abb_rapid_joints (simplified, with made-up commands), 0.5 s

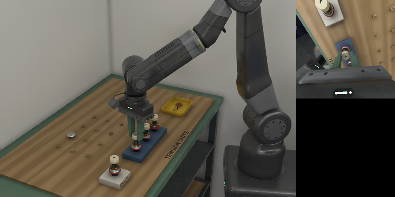R joints -18 25 98 0 57 142, 469 64 91, 0 0 -100, 82 -57 0, 25. Torso joints 412. Camera 285 1140 780, 12 -88 -46, -99 -14 0
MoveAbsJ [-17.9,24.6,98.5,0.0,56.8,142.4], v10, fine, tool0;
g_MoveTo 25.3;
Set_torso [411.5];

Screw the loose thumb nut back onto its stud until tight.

MoveAbsJ [-17.9,24.7,98.5,0.0,56.8,74.1], v10, fine, tool0;
g_MoveTo 40.3;
